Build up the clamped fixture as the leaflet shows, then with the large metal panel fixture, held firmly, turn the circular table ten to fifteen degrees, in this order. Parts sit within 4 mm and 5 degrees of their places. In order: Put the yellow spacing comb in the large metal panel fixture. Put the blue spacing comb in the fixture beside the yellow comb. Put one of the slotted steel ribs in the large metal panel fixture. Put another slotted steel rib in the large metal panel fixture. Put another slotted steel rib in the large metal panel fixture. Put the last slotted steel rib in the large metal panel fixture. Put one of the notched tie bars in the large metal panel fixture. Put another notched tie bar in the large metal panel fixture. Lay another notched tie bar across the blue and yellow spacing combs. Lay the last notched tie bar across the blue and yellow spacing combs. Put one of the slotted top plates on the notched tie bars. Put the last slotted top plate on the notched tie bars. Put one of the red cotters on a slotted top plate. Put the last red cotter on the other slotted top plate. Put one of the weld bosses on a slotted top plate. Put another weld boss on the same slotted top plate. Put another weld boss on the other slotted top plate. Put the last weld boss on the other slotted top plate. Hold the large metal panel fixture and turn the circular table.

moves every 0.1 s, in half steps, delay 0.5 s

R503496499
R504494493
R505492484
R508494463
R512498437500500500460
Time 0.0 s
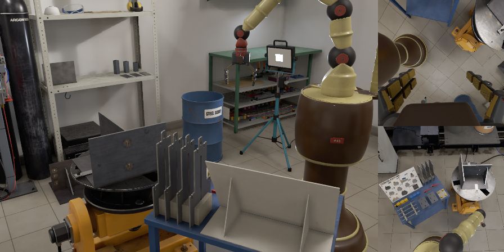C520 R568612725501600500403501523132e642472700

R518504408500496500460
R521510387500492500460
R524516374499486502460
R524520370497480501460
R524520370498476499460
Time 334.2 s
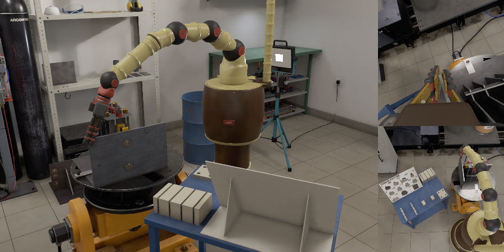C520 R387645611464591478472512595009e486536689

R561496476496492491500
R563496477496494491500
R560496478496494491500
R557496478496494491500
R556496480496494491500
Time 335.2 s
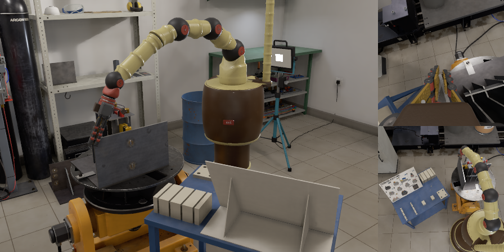C520 R393645609464590474462511592009e489532689

R559496484499494490500
R559496484499494490500
R558496486499494490500
R556496485499494490500
R552496487
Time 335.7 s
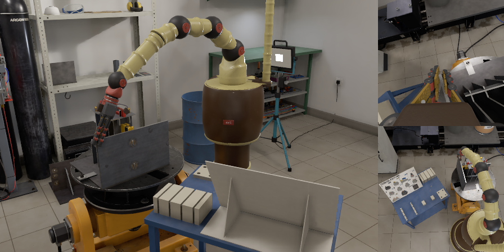C520 R397645608466590472458511590009e491529689

R548496487499498490500
R539496489
R534496490
R526496492498502492500
R519496495498504492500
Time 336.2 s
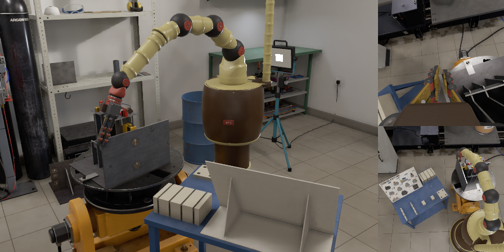C520 R401645607468590471452511587009e493527689

R511496497498506492500
R504496500498506492500
R504496500
hold
hold
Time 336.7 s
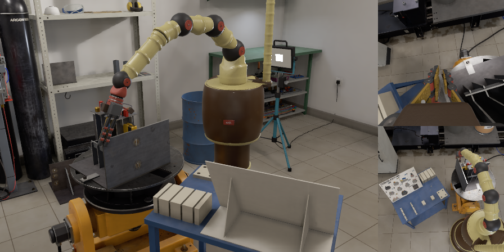C520 R403645607468590470451511587009e493527689

hold
hold
hold
R501496503500500500500 B500500500
hold
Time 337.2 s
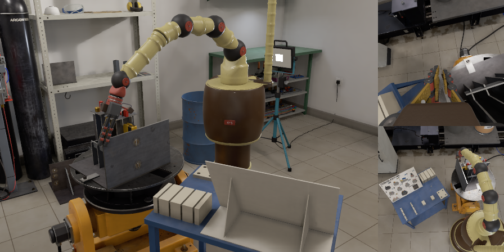C520 R403645607470591471453513587009e492528689

hold
hold
R502496501498502499531
hold
hold
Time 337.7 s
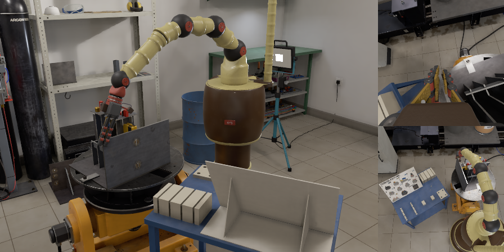C520 R403645607470591471453512587009e492528689

hold
hold
hold
R503494502500500500500
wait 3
R502492504
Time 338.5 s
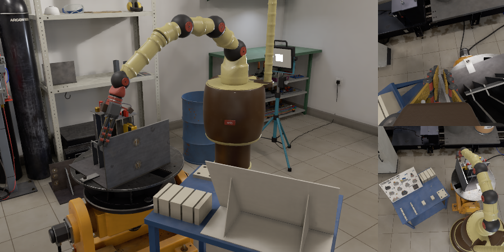C520 R403645607470591471453513587012e491529689

R508484507498502499500
R510472511499504497500
R513458513
R515446514
R513436513
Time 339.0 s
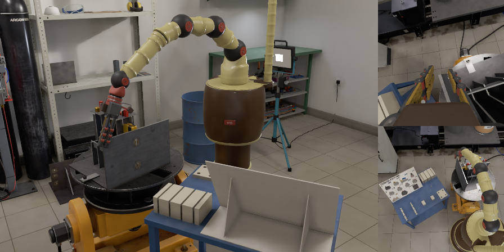C520 R403645607470591471453513588040e491528689

R512424512
R512412512500500500500
R513408510
R511418509
R508438507
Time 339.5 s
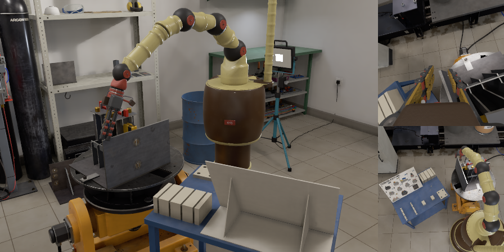C520 R405636610470591471455514588040e494522692

R506460506
R504478505
R503486502
hold
hold
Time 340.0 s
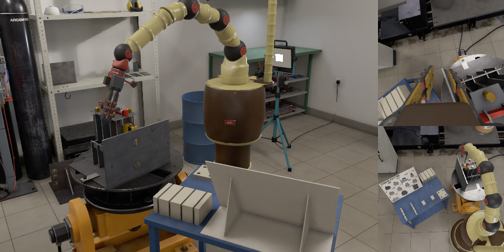C520 R407615612470591470455514588040e499508697

hold
hold
hold
hold
hold
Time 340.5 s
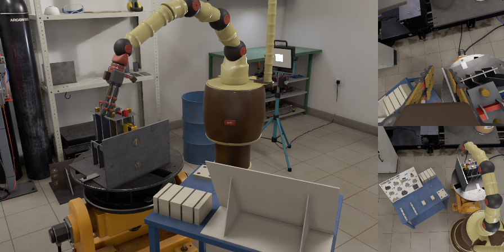C520 R408612612471591471455514588040e500506698

hold
hold
hold
hold
hold
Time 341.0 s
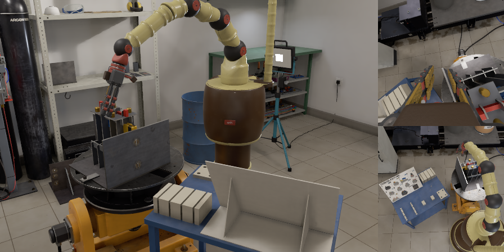C520 R408611612471591471455514588040e500506698

hold
hold
hold
hold
hold
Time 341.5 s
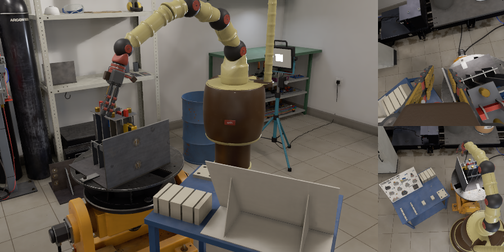C520 R408611612471591471455514588040e500506698

done
